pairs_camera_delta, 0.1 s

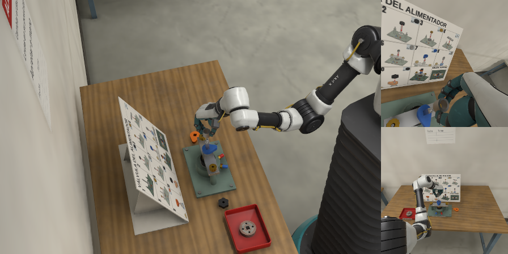R 57 16 1790, 5 66 75, -85 -36 38, 18, tips 15 30 124, 24 63 125, 6 62 125, -10 43 56, -22 41 51. Base. Camera 1562, -5 -67 -74

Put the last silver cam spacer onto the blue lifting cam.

position x=+2 y=+9 z=+10 rotation rx=+0.7 ry=+0.1 rz=-0.2 grip=-15 thumb thumb_x=+2 thumb_y=+20 thumb_z=-7 index index_x=-1 index_y=-10 index_z=-3 middle middle_x=+0 middle_y=-9 middle_z=-4 ring ring_x=+0 ring_y=-1 ring_z=+0 little little_x=+0 little_y=+0 little_z=+0 | base forward=+0 left=+0 turn_left=+0.0
